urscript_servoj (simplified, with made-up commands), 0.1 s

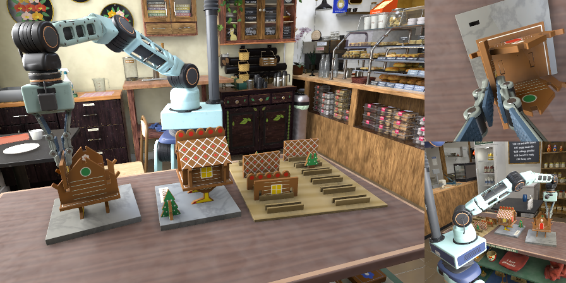R joints 39 59 41 49 -35 82 -31, 637 -257 187, 0 0 -100, -38 92 0, 7. Torso joints 409. Base. Camera 1284 114 427, -95 0 -31, 1 100 -4
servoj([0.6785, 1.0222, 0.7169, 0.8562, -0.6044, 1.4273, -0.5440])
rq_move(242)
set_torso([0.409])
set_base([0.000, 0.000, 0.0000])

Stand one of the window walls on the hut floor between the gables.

servoj([0.6801, 1.0244, 0.7150, 0.8644, -0.6049, 1.4175, -0.5416])
rq_move(243)
